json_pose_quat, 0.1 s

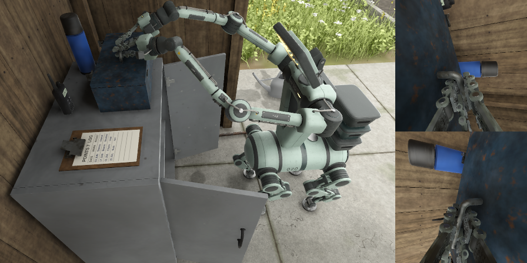R 869 -139 1070, 88 17 -44, -44 0 -90, 10. L 870 -73 1071, 91 -33 -27, 28 0 96, 11. Camera 627 867 1586, -5 -68 -73, -100 8 -1
{"right": {"position": [0.869, -0.139, 1.070], "rotation": [0.424, -0.631, 0.565, -0.319], "gripper": 0.010}, "left": {"position": [0.870, -0.073, 1.071], "rotation": [0.512, 0.630, 0.486, 0.324], "gripper": 0.011}}

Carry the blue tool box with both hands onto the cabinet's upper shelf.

{"right": {"position": [0.866, -0.139, 1.079], "rotation": [0.428, -0.628, 0.563, -0.324], "gripper": 0.000}, "left": {"position": [0.866, -0.072, 1.080], "rotation": [0.517, 0.627, 0.483, 0.326], "gripper": 0.000}}
